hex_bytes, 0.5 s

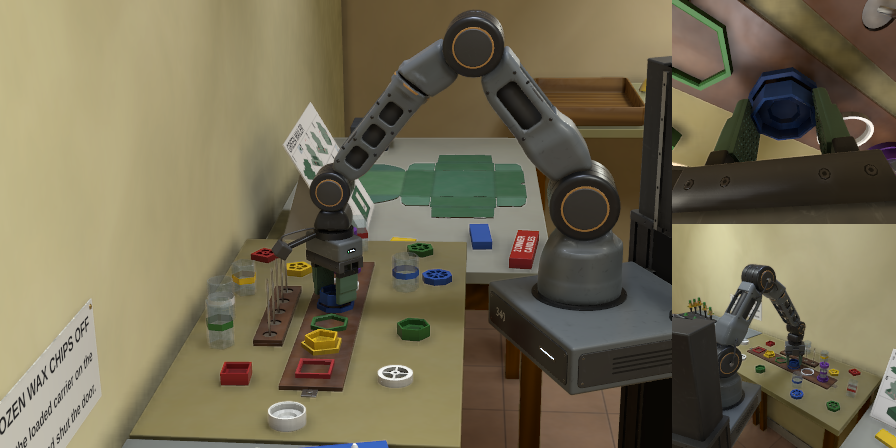R -22 721 1824, 0 100 0, -62 0 79, 52. Base. Camera 758, -1 31 95, 100 3 0

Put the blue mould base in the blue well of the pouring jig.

80080187E80080080049F800800800
